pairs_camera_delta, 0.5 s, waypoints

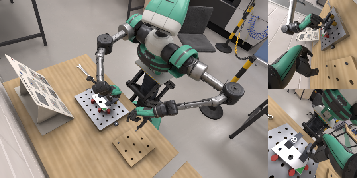R -137 54 1078, -14 64 75, 61 -54 57, 4, tips 16 33 124, 16 60 125, 7 44 63, -10 43 56, -22 41 51. L -3 182 937, -53 78 32, 82 57 -4, 32, tips 15 -14 124, 15 -79 125, 6 -44 74, -10 -40 66, -21 -39 60. Base. Camera 970, 14 -65 -75

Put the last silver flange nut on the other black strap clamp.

R: position x=-3 y=+6 z=+5 rotation rx=+1.1 ry=+0.4 rz=-0.1 grip=-4 thumb thumb_x=+1 thumb_y=+11 thumb_z=-3 index index_x=+2 index_y=-10 index_z=-3 middle middle_x=+0 middle_y=+0 middle_z=+0 ring ring_x=+0 ring_y=+0 ring_z=+0 little little_x=+0 little_y=+0 little_z=+0 | L: position x=+0 y=+0 z=+0 rotation rx=+0.0 ry=+0.1 rz=+0.0 grip=-1 thumb thumb_x=+0 thumb_y=-1 thumb_z=+0 index index_x=+0 index_y=+0 index_z=+0 middle middle_x=+0 middle_y=+0 middle_z=+0 ring ring_x=+0 ring_y=+0 ring_z=+0 little little_x=+0 little_y=+0 little_z=+0 | base forward=+0 left=+0 turn_left=+0.0
